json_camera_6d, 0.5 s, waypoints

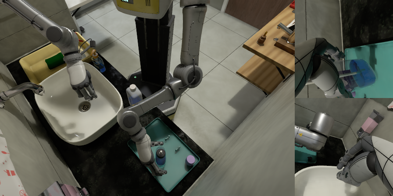R -229 -15 736, 18 64 75, 19 72 -66, 3, tips 17 41 134, 26 60 135, 7 60 135, -11 44 72. L 53 255 755, 70 35 63, 3 -89 46, 100, tips 9 7 134, 25 -107 136, 7 -110 135, -11 -110 131. Base. Camera 856, -4 -52 -85
{"right": {"position": [-0.229, -0.015, 0.736], "rotation": [0.964, -0.266, -0.008, 0.193, 0.723, -0.663], "gripper": 0.003, "thumb": [0.017, 0.041, 0.134], "index": [0.026, 0.060, 0.135], "middle": [0.007, 0.060, 0.135], "ring": [-0.011, 0.044, 0.072]}, "left": {"position": [0.053, 0.255, 0.755], "rotation": [-0.718, 0.302, 0.627, 0.033, -0.885, 0.464], "gripper": 0.100, "thumb": [0.009, 0.007, 0.134], "index": [0.025, -0.107, 0.136], "middle": [0.007, -0.110, 0.135], "ring": [-0.011, -0.110, 0.131]}, "base": [0.000, 0.000, 0.000]}

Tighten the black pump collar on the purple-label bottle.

{"right": {"position": [-0.229, -0.015, 0.736], "rotation": [0.964, -0.265, -0.008, 0.194, 0.723, -0.663], "gripper": 0.003, "thumb": [0.017, 0.041, 0.135], "index": [0.026, 0.060, 0.135], "middle": [0.007, 0.060, 0.135], "ring": [-0.011, 0.044, 0.072]}, "left": {"position": [0.032, 0.219, 0.695], "rotation": [-0.909, 0.285, 0.305, -0.088, -0.846, 0.526], "gripper": 0.100, "thumb": [0.009, 0.008, 0.134], "index": [0.025, -0.110, 0.135], "middle": [0.007, -0.110, 0.136], "ring": [-0.011, -0.111, 0.131]}, "base": [0.000, 0.000, 0.000]}
